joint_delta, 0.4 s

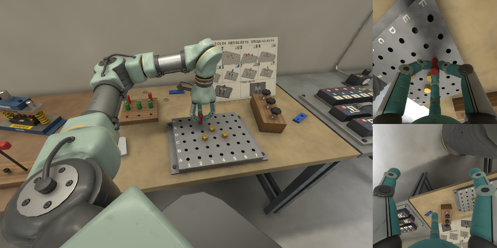R joints 120 36 -82 101 -114 141 107, 417 -174 284, 0 0 -100, 0 100 0, 142, tips 0 -82 147, 71 41 147, -71 41 147. L joints 92 56 -82 105 -129 123 55, 474 314 74, 0 0 -100, 67 74 0, 11, tips 0 14 145, 12 -7 145, -11 -6 144. Torso joints 248. Base. Head 41 43. Camera 87 55 469, 55 48 -68, 66 -75 0

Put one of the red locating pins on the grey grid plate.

R500499499499500500499500 L480501501501497483508503t500477486i473517478m526516480 B500500500
